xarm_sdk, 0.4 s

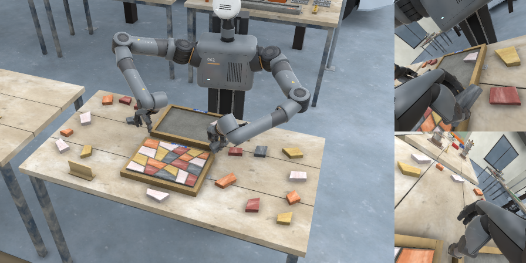R 360 -361 39, 0 1 -100, -55 -83 -1, 59, tips 17 9 124, 27 84 125, 6 85 125, -13 40 66. L 440 9 49, 0 1 -100, 81 58 0, 36, tips 17 -18 124, 26 -70 124, 6 -71 125, -14 -42 56. Base. Camera 1768 129 1190, -77 -12 -63, -16 99 0
right.set_servo_cartesian([360.1, -361.1, 38.8, -179.4, 0.1, -33.4])
right.set_gripper_position(525)
right.move_thumb(17.1, 8.9, 123.8)
right.move_index(27.0, 84.5, 124.9)
right.move_middle(5.6, 84.8, 125.1)
right.move_ring(-13.1, 39.9, 66.2)
left.set_servo_cartesian([440.1, 9.3, 48.7, 179.8, -0.7, 125.8])
left.set_gripper_position(316)
left.move_thumb(16.8, -18.3, 123.7)
left.move_index(25.7, -70.3, 124.4)
left.move_middle(5.6, -70.7, 124.7)
left.move_ring(-13.5, -42.3, 56.3)
base.move(0.0, 0.0, 0.0)

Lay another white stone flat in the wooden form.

right.set_servo_cartesian([392.1, -449.3, 39.0, -179.6, -0.4, -15.8])
right.set_gripper_position(530)
right.move_thumb(17.0, 9.0, 123.8)
right.move_index(27.0, 84.7, 124.9)
right.move_middle(5.6, 85.0, 125.1)
right.move_ring(-13.3, 40.1, 65.8)
left.set_servo_cartesian([414.9, -27.6, 49.7, 180.0, -0.7, 108.7])
left.set_gripper_position(188)
left.move_thumb(18.1, -35.2, 120.6)
left.move_index(24.7, -62.8, 122.7)
left.move_middle(5.6, -62.1, 122.3)
left.move_ring(-13.4, -42.4, 56.2)
